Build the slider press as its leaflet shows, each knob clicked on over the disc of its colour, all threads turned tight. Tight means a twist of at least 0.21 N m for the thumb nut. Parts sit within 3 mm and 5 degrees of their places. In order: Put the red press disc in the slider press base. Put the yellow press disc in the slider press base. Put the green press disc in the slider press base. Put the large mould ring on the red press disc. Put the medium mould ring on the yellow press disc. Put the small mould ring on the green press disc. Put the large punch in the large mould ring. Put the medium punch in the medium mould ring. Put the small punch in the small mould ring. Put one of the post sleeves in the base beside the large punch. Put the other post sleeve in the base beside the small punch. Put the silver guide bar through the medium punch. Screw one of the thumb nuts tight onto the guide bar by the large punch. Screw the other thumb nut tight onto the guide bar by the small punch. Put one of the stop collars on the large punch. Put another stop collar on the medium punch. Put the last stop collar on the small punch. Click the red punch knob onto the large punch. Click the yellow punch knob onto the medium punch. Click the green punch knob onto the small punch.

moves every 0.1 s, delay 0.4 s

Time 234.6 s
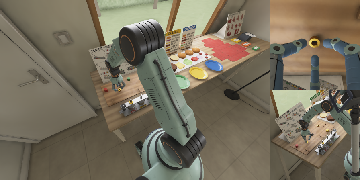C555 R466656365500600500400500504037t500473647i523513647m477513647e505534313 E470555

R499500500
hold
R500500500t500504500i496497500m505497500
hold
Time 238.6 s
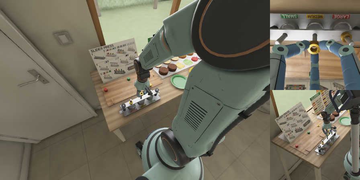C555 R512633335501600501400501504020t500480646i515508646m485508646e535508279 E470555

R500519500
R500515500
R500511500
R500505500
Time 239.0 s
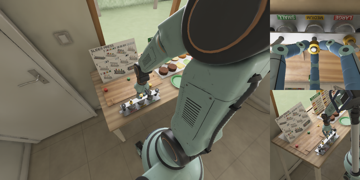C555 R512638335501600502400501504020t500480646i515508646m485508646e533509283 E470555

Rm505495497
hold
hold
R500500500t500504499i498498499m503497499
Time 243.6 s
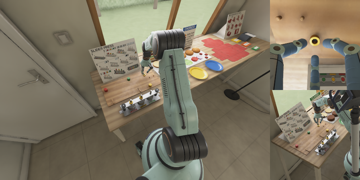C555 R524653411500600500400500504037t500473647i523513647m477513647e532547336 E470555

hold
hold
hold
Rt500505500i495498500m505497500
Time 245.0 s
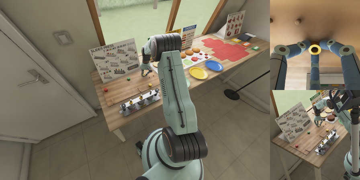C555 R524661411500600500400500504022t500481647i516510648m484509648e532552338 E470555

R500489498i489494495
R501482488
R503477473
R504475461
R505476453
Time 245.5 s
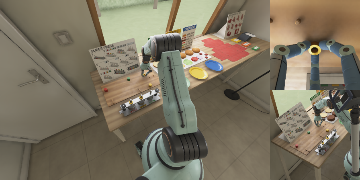C555 R524661411500600500400500504020t500482647i516509646m485509647e532551338 E470555

R505478451
R505478451
R505477451
R505478450
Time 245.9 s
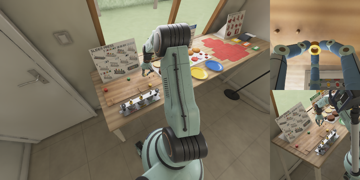C555 R525651401500600501400500504020t500482647i515509646m485509647e533539329 E470555

R505478450
R505478451
R505478452
R504479454
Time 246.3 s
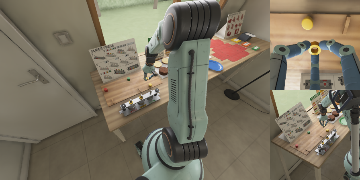C555 R528642379500600501400500504020t500482647i515509646m485509647e534523312 E470555

R503483462
R503488474
R502493486
hold
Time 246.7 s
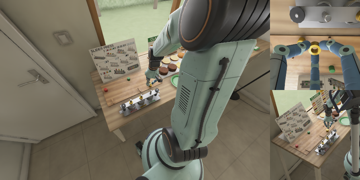C555 R530633360500600501400500504020t500482647i515509646m485509647e537512292 E470555

R500500499
hold
R500500500499500500500i489495495m511493494
hold
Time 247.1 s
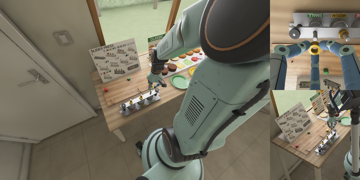C555 R531627346500600501400500504020t500482647i515509646m485509647e538508279 E470555

hold
R500505500
R500511500
R500514500
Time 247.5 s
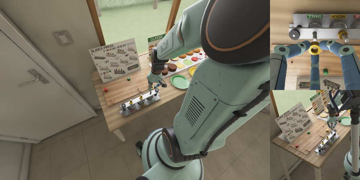C555 R531627345500600500400500504020t500482647i515509646m485509647e538508279 E470555

R500514499
R500512499
R500509500
R500511500
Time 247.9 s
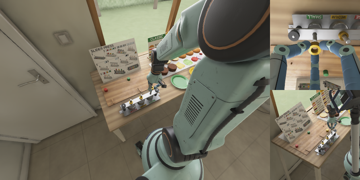C555 R531629345500600500400500504020t500482647i515509646m484509647e538508281 E470555

R500515500
R500518500
R500519500
R500515500
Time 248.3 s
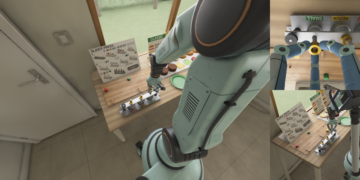C555 R531634345500600500400500504020t500482647i515509646m484509647e537509285 E470555

R500510500
R500505499
hold
R500500500
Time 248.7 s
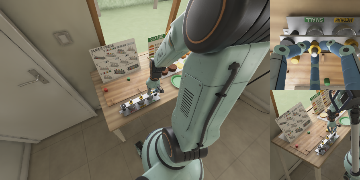C555 R531642345500600500400500504020t500482647i515509646m484509647e536511291 E470555

hold
Rt500507497i492496496m509495495
Rt500502499i497499499m503498499
Rt500499500i501501500m499500500
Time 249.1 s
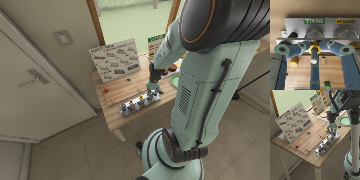C555 R531645345500600500400500504020t500482647i515509646m484509647e536512294 E470555

Rt500497500i503501500m497501500
Rt500495500i504502500m496502500
Rt500494500i505503500m495503500
Rt500497500i504502500
Ri502501500m498502500
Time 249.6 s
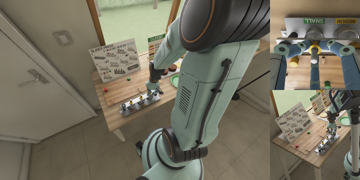C555 R531645345500600500400500504022t500481647i516510647m483509647e536512294 E470555

hold
hold
R500499500
R500493500
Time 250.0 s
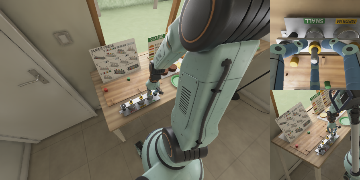C555 R531645345500600500400500504033t500475647i521512647m479512647e536512294 E470555

R500485500
R500476500
R498469501
R488471503
R475480505
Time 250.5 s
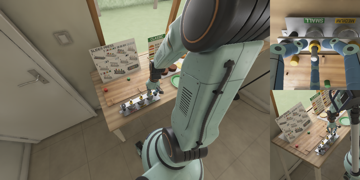C555 R531643344500600500400500504034t500475647i521512647m478513647e536512292 E470555

R461492508
R452502510
R449507511
R448507511
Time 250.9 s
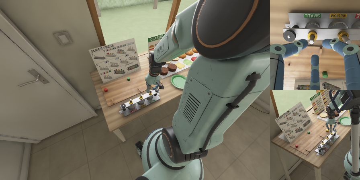C555 R527631345500600500400500504034t500475647i521512647m478513647e537509284 E470555

R448507510
R449507510
R448507510501501501500
R448508510
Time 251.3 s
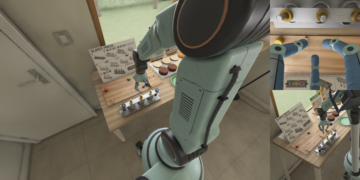C555 R507631350501600500400501504034t500475647i521512647m478513647e532511288 E470555

R448508510
R449507511
R449507511
R449507510
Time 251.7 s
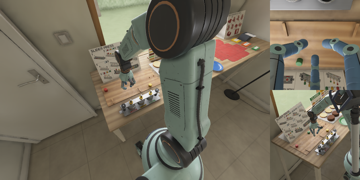C555 R484634354501600500400501505034t500475647i521512647m478513647e522516296 E470555

R448508510
R449509510
R456514509
R465519507
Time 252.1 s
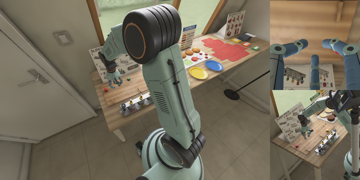C555 R461637358501600500400501505034t500475647i521512647m478513647e510525304 E470555

R479520505
R491516502
R499509500
R501503500
